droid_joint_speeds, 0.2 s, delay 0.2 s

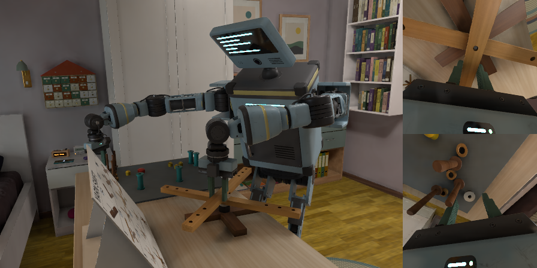R joints 109 65 -95 47 -86 82 -118, 499 -669 51, -2 -1 -100, 99 17 -2, 56. L joints 118 6 -103 62 -81 81 -119, 592 25 90, 1 0 -100, -11 99 0, 32. Torso joints 428. Base. Camera 1341 469 482, -81 -54 -22, -55 84 -3

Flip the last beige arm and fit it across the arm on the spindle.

[0.00, 0.00, 0.00, 0.00, 0.00, 0.00, 0.00, 0.49, -0.01, 0.01, -0.01, 0.04, -0.01, -0.02, -0.01, 0.79, 0.000, 0.000, 0.000, 0.00]
